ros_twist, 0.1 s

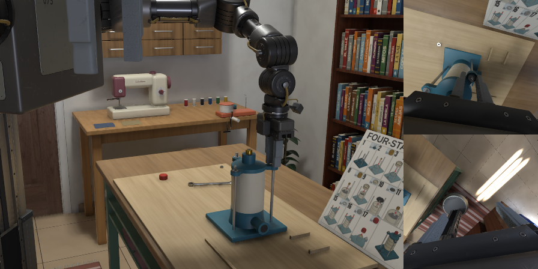R 425 -434 537, 0 0 -100, 0 -100 0, 110. L 559 269 204, 0 0 -100, 59 -81 0, 24. Base. Camera 622 -880 579, -21 94 -26, 98 22 0

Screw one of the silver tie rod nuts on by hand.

right_twist: {linear: {x: 0.000, y: 0.000, z: 0.000}, angular: {x: 0.00, y: 0.00, z: 0.00}}
right_gripper: {position: 0.110}
left_twist: {linear: {x: 0.001, y: -0.002, z: 0.100}, angular: {x: 0.00, y: 0.00, z: 0.00}}
left_gripper: {position: 0.024}
cmd_vel: {linear: {x: 0.000, y: 0.000}, angular: {z: 0.00}}
